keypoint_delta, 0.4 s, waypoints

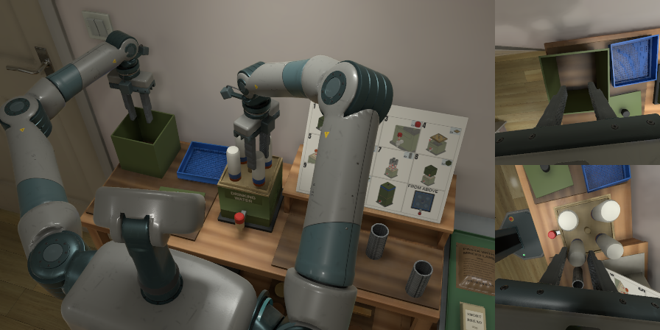R -10 920 903, -1 100 0, 62 0 78, 44. L -378 977 1161, 0 100 0, 96 0 -29, 46. Base. Camera 1175, -3 72 69, 100 4 0

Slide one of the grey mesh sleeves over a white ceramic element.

R540460481536500480464500516 L501500499499500502499499501 B500499500
